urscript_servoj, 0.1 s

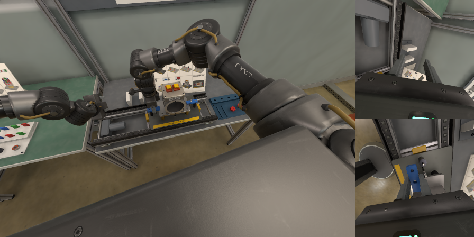R joints 94 -1 -114 73 -67 11 -98, 560 -32 189, 0 0 -100, 99 -10 0, 24. L joints 97 35 -122 113 -37 -50 56, 630 210 252, 76 -8 -64, 64 -7 77, 50. Torso joints 838. Base. Camera 116 -23 740, 51 -18 -84, -34 -94 0
servoj([1.6380, -0.0180, -1.9982, 1.2811, -1.1741, 0.1839, -1.7159]) # right
rq_move(200) # right
servoj([1.6915, 0.6038, -2.1223, 1.9672, -0.6473, -0.8771, 0.9845]) # left
rq_move(139) # left
set_torso([0.838])
set_base([0.000, 0.000, 0.0000])

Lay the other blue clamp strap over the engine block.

servoj([1.6379, -0.0318, -2.0137, 1.2160, -1.1700, 0.2142, -1.7602]) # right
rq_move(252) # right
servoj([1.6910, 0.6040, -2.1224, 1.9661, -0.6461, -0.8764, 0.9832]) # left
set_base([0.000, 0.000, 0.0004])
